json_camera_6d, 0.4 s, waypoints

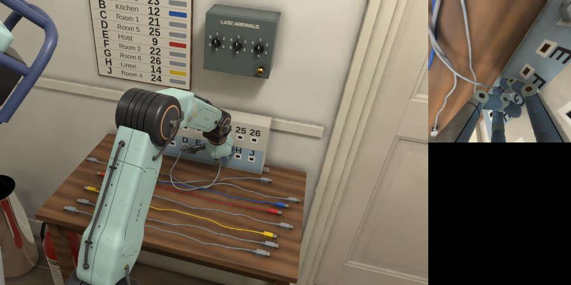R 25 56 1288, 10 47 88, 25 -86 44, 15, tips 0 26 108, 10 2 146, -10 1 146. Base. Camera 843, 6 -82 -57
{"arm": {"position": [0.025, 0.056, 1.288], "rotation": [-0.963, -0.174, 0.204, 0.249, -0.864, 0.438], "gripper": 0.015, "thumb": [0.000, 0.026, 0.108], "index": [0.010, 0.002, 0.146], "middle": [-0.010, 0.001, 0.146]}, "base": [0.000, 0.000, 0.000]}

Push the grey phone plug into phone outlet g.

{"arm": {"position": [0.028, 0.056, 1.292], "rotation": [-0.963, -0.174, 0.205, 0.248, -0.867, 0.432], "gripper": 0.025, "thumb": [0.000, 0.026, 0.110], "index": [0.003, 0.013, 0.146], "middle": [-0.015, 0.017, 0.151]}, "base": [0.000, 0.000, 0.000]}
